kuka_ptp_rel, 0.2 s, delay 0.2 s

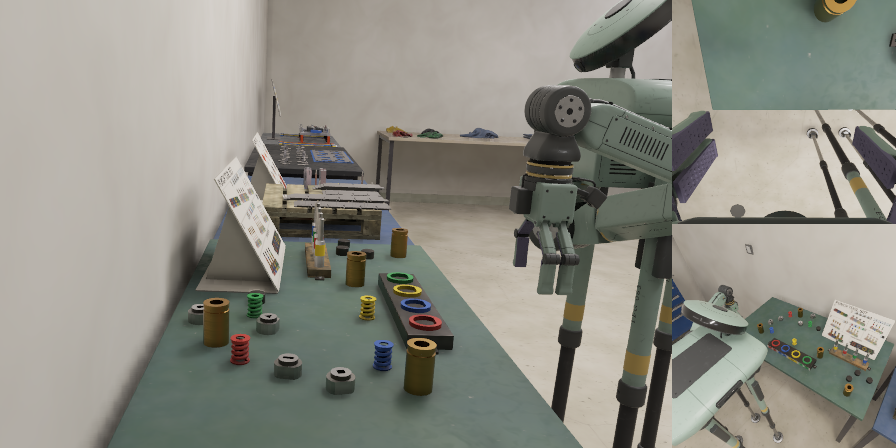R joints -117 107 66 105 -114 -108 5, 433 378 219, 0 0 -100, 0 -100 0, 120. Torso joints 606. Base. Camera 799 1227 485, -8 -97 -22, -100 7 5

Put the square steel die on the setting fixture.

PTP_REL {A1 0.91, A2 1.87, A3 2.34, A4 0.10, A5 -0.93, A6 2.79, A7 0.94}
GRIP(79.9)
